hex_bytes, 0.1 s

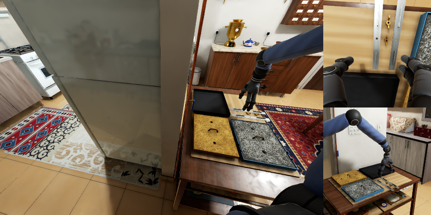R 626 556 722, 0 100 0, -21 0 -98, 128, tips 0 -77 177, 15 75 179, -15 73 178. Base. Camera 655, 0 64 77, 100 1 0

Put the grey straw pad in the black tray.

80987A7F080080080040380081D8008007D37FF8007CE7FF800800800
